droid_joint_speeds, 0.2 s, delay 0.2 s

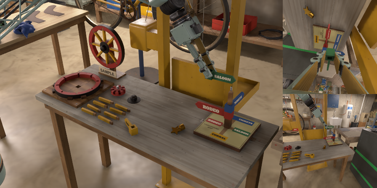R joints 32 52 68 -40 46 78, 867 -701 258, 3 -57 -82, 100 9 -2, 31. Torso joints 145. Base. Camera -330 -1364 970, 64 57 -52, 64 -76 -5

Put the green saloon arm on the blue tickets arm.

[0.19, 0.16, -0.43, 0.20, 0.17, -0.29, 0.89, 0.000, 0.000, 0.000, 0.00]
